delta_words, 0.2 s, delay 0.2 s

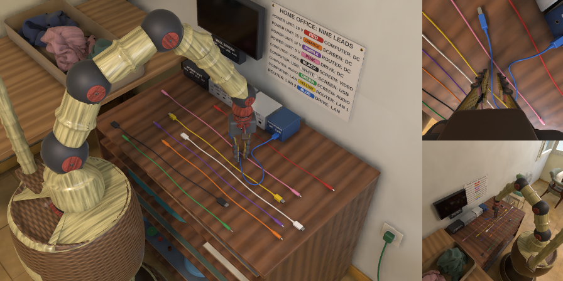R 76 1326 1241, -1 100 0, 99 1 11, 20. Base. Camera 2063, -2 71 70, 100 2 0

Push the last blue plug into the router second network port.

R right 7 down 1 near 13 tipnear 1 cw 2 close 4
